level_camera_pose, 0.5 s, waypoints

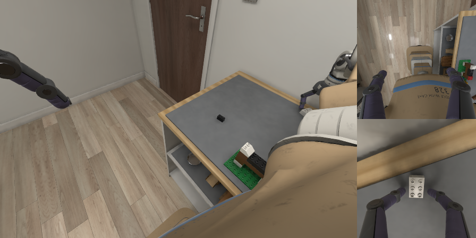R 592 477 479, 0 100 0, 29 0 -96, 47, tips 0 -32 146, 0 32 147. L -200 112 88, 0 100 0, 79 0 62, 126, tips 0 75 146, 0 -74 147. Base. Head -38 48. Camera 511, 0 74 67, 100 0 0
R648619370500600500529500404047t500500500i500500500 L450528272500600500579500562126t500500500i500500500 B500500500 E500500

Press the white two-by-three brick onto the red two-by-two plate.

R648619370500600500528500404030t500509500i500491500
